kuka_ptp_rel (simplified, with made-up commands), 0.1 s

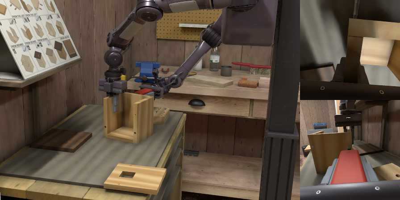R joints 33 40 -83 48 24 72 -122, 504 -179 131, 27 96 0, 96 -27 3, 42. L joints 83 -2 -126 51 -58 15 45, 563 40 123, 0 3 -100, -97 24 1, 16. Torso joints 918. Base. Camera 19 1569 595, 24 -94 -26, -97 -25 2

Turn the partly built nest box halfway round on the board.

R: GRIP(31.8)
L: GRIP(0.0)
